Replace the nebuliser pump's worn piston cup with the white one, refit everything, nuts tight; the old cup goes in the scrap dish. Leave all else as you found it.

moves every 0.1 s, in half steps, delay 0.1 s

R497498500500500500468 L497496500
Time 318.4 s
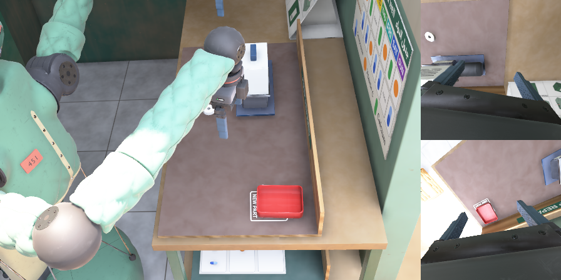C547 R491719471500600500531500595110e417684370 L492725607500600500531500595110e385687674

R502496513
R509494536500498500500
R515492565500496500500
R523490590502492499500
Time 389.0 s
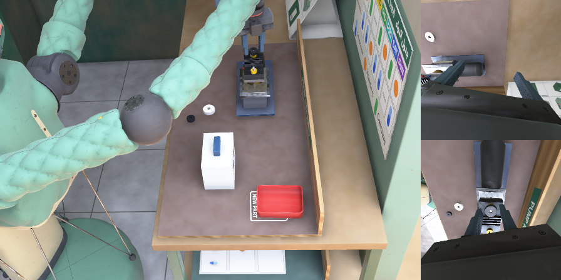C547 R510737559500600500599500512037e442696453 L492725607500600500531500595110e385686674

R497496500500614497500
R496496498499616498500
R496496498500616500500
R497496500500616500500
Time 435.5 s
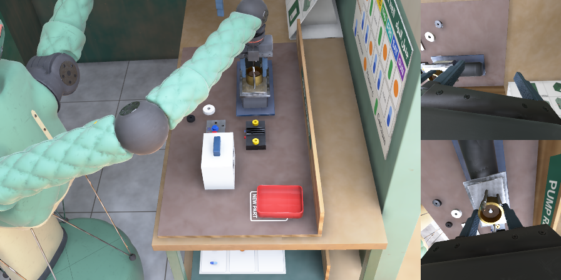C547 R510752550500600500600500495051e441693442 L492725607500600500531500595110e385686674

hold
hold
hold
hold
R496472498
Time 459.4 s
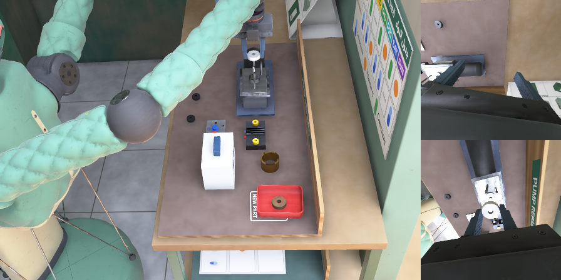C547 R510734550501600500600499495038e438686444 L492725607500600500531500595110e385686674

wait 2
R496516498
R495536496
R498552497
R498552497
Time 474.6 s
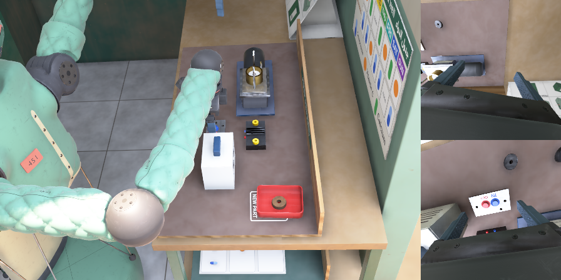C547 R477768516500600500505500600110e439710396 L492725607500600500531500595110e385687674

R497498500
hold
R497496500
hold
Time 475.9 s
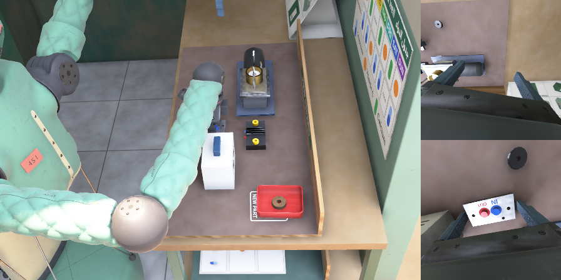C547 R477778516500600500505500600110e440715396 L492725607500600500531500595110e385687674

hold
R499498498500500500460
R499498498500500500460
R497498500500500500460
R497496500500500500460
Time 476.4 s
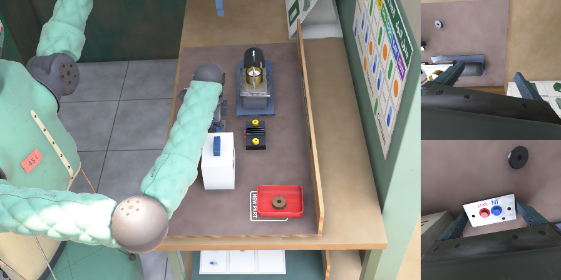C547 R477778516500600500505500600099e440715395 L492725607500600500531500595110e385687674

R497496500500500500490
R497496500500500500490
R497496500500500500490
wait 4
R499476498
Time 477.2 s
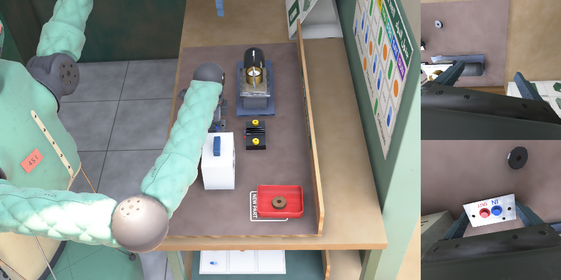C547 R477778516499600500505500600099e440715396 L492725607500600500531500595110e385687674

R499454498
R500438500
R501436504
R506434508
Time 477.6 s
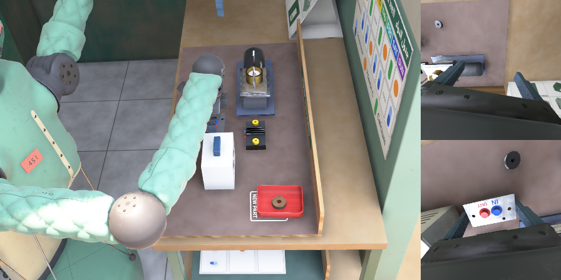C547 R478770517499600500505500600099e440712396 L492725607500600500531500595110e385687674

R508438511e500472524
R512438513
R514438517
R518442522
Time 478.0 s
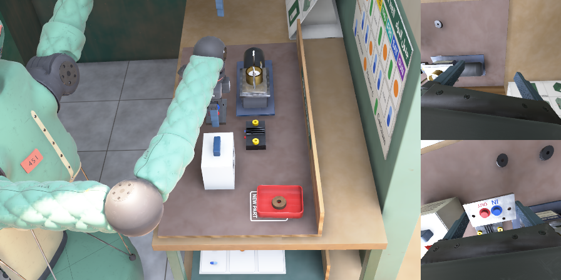C547 R480757519499600500505500600099e439705399 L492725607500600500531500595110e385687674

R522446524
R524446527
R525450528
R527452530
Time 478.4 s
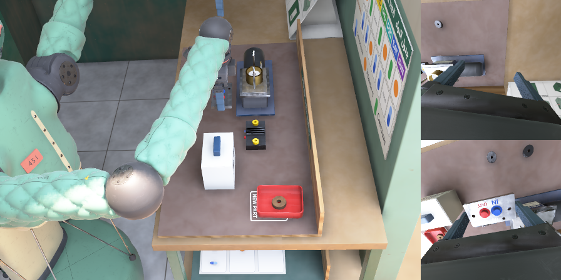C547 R485747525499600500505500600099e439701406 L492725607500600500531500595110e385687674

R529454533
R530458535
R530462535
R533466535
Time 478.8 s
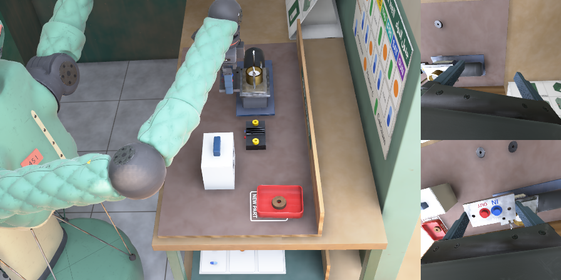C547 R492738532499600500505500600099e440697416 L492725607500600500531500595110e385687674

R534466537
R535470539
R535474539500500497500
R538478542
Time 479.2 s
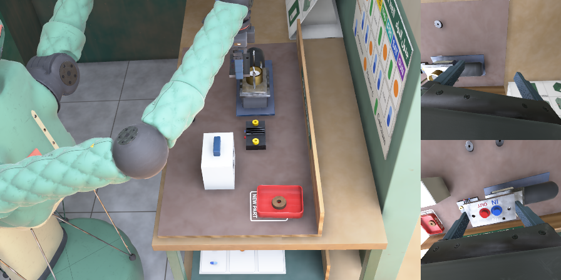C547 R500732540499600500505500600099e441695427 L492725607500600500531500595110e385687674

R538482542
R532490534
R523496525
R513504515
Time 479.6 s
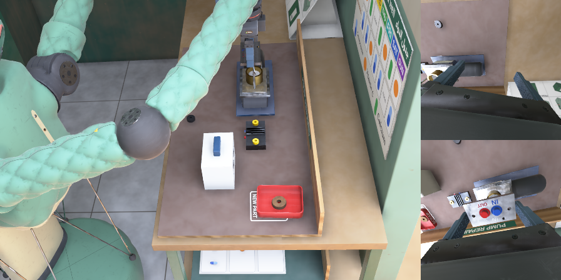C547 R508730548500600500505500600099e442695440 L492725607500600500531500595110e385686674

R506508508
R501508502
R499504498
R496504498e503506518
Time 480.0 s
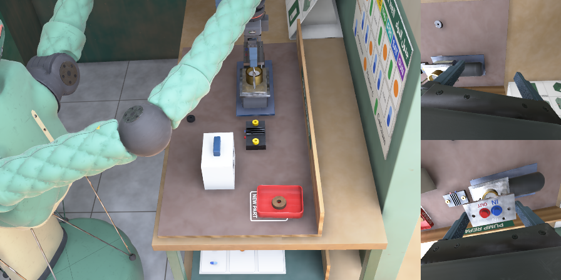C547 R510732550500600500505500600099e442696443 L492725607500600500531500595110e385686674

R497502500
R497500500
hold
hold
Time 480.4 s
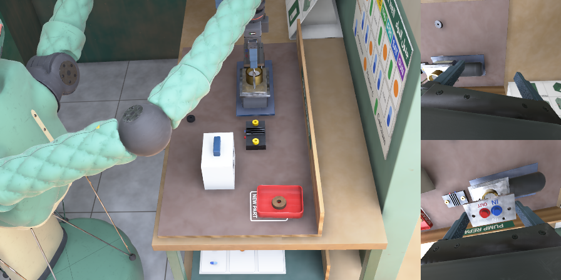C547 R510733550500600500505500600099e442695443 L491725607500600500531500595110e385686674

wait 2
R496506498
R495516496
R496522498
R496518498
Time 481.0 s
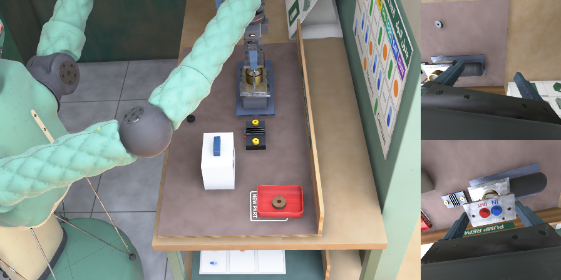C547 R510735550500600500505500600099e442697443 L491725607500600500531500595110e385686674

R497514500
R497508500
R496504498
R496504498
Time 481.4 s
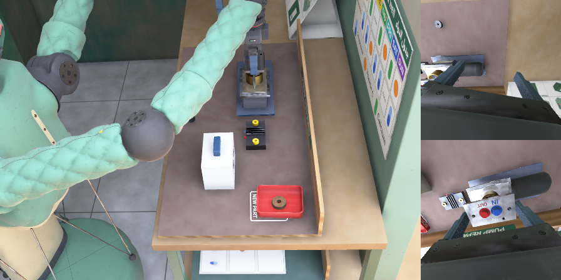C547 R510739550500600500505500600099e443698442 L492725607500600500531500595110e385686674

R496502498
R497502500
hold
hold
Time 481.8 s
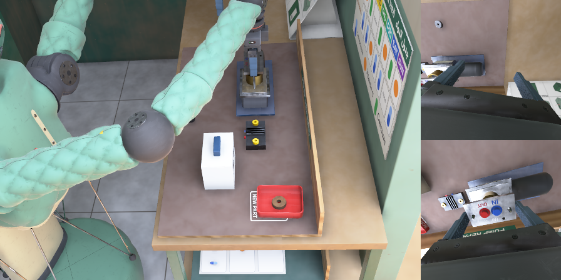C547 R510740550500600500505500600099e443699442 L492725607500600500531500595110e385686674

hold
R496508498
R496518498
R498522497
R499518498
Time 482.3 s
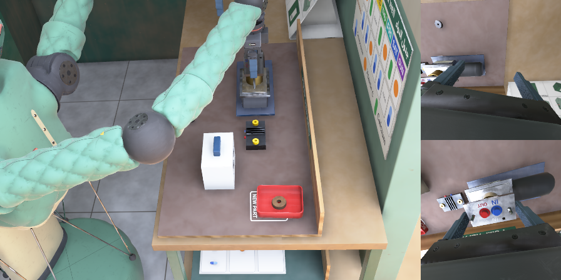C547 R509743550500600500505500600099e444700441 L491725607500600500531500595110e385686674

R497514500
R496508498
R496504498
R497502500
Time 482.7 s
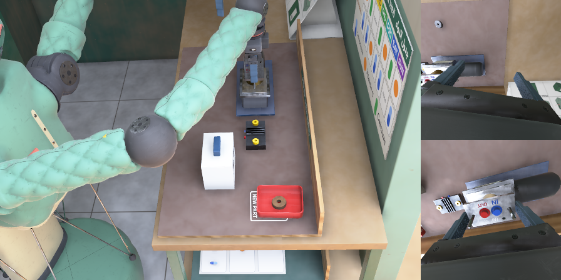C547 R510747550500600500505500600099e444702441 L492725607500600500531500595110e385686674

R497502500
R497502500
hold
hold
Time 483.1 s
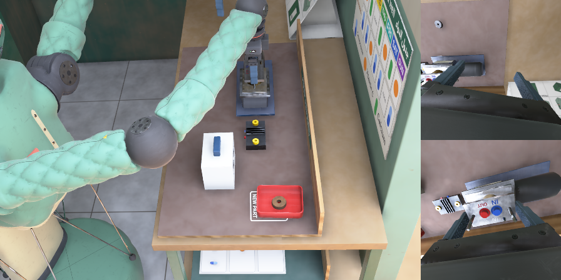C547 R510748550500600500505500600099e444703441 L492725607500600500531500595110e385686674

hold
hold
hold
R496500498500500500511
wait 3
R497482500
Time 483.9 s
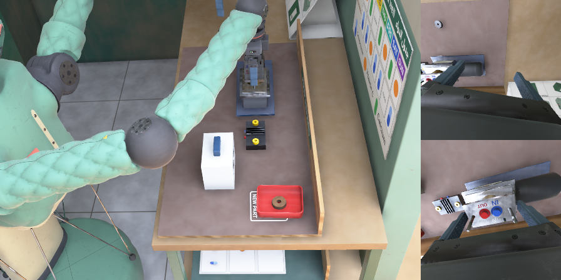C547 R509748550500600500505500600110e445703441 L492725607500600500531500595110e385686674

R497460500
R496432498
R496406495
R496390488
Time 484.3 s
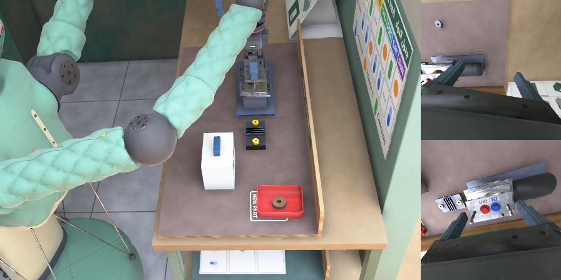C547 R510742550500600500505500600110e444700442 L492725607500600500531500595110e385686674

R495388479
R496406461
R495428442
R497472424
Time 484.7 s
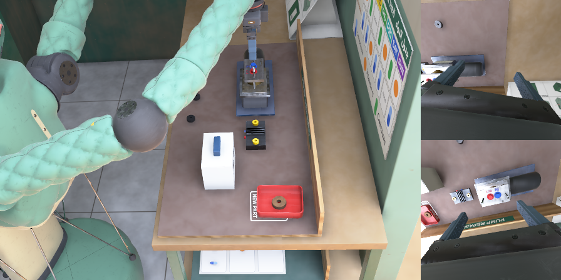C547 R509720546500600500505500600110e440690441 L491725607500600500531500595110e385686674

R494512410e500508428
R493548409e505528418
R494568416
R495582427
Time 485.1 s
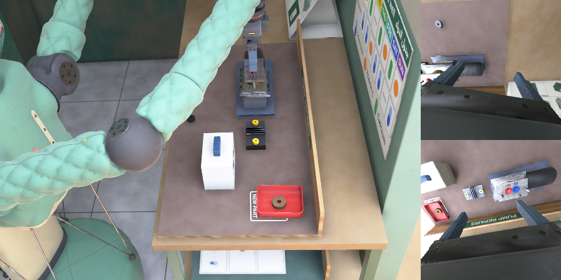C547 R509721529500600500505500600110e439690425 L492725607500600500531500595110e385686674

R494590437
R493598446
R494596455
R494598465
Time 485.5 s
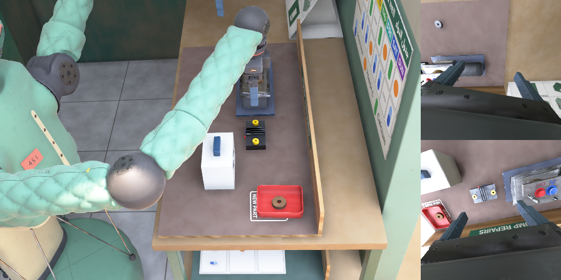C547 R508740516500600500505500600110e440700409 L492725607500600500531500595110e385687674

R497592475e509552481
R497576485
R497554492
R496534498
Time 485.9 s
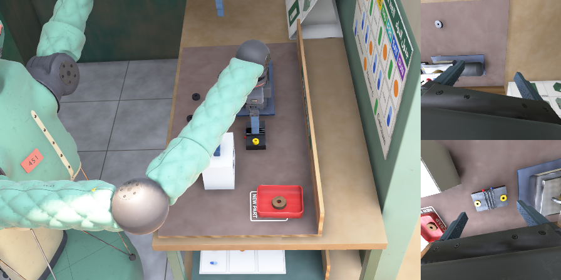C547 R508760510500600500505500600110e441709402 L492725607500600500531500595110e385687674

R498522497
R498512497
hold
hold
